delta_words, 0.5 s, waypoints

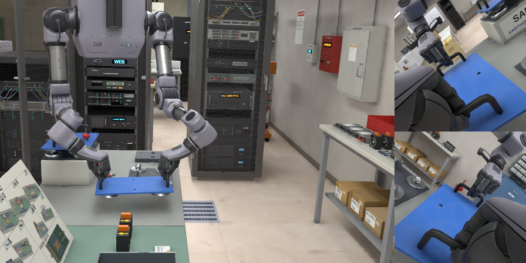R -334 550 1520, 20 98 4, 97 -20 16, 0, tips 14 40 123, 21 51 126, 5 46 123, -12 43 56, -28 39 51. L -97 550 1560, -20 98 -4, 97 20 16, 0, tips 15 -43 123, 21 -52 125, 5 -48 123, -12 -42 56, -28 -39 51. Base. Camera 668, 1 23 97, 100 -4 0

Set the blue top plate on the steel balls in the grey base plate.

R up 3 near 1 tipaway 0 open 1t507537478i498476488m500490494r500500500l500500500 L right 1 up 3 near 2 tipaway 0t506466479i498522488m500514491r500499500l500499500 B499496511
